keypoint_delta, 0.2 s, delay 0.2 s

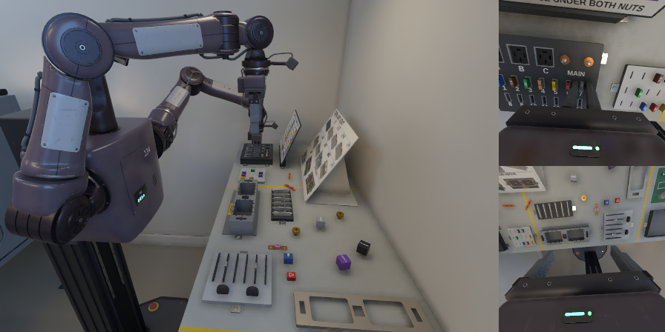R 15 181 652, 0 100 0, -9 0 -100, 110. L 31 489 1170, 0 100 1, -9 1 -100, 14. Base. Camera 536, -1 43 90, 100 2 0

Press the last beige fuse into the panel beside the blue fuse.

R500500500500501500500500500 L500489498499500500499500500 B500500500
